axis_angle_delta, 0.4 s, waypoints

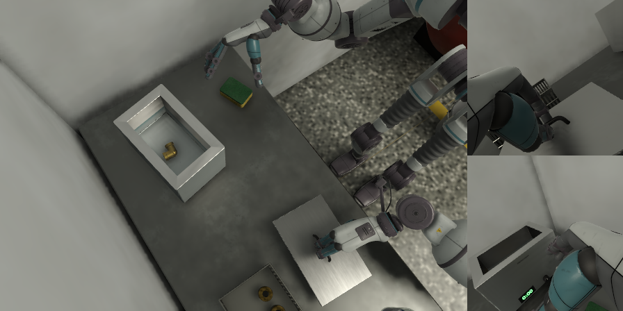R 570 -384 210, 54 54 -65, 70 -71 0, 119, tips 21 -14 152, 30 130 154, 6 130 155. L 616 125 75, 45 -7 -89, -88 12 -46, 1, tips 22 -48 152, 28 -70 154, 7 -69 154. Camera 880 63 1129, -18 -27 -95, -83 56 0

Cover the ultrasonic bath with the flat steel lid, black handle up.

right position: 0.0 0.0 -0.1; rotation: 0.59 0.66 0.45 0.1; thumb: 0.0 0.0 0.0; middle: 0.0 0.0 0.0
left position: 4.9 -12.0 10.4; rotation: 0.03 0.10 0.99 4.6; gripper: 0.0; thumb: 0.4 -3.1 -1.4; index: 0.1 2.1 -0.9; middle: 0.0 1.1 -0.6
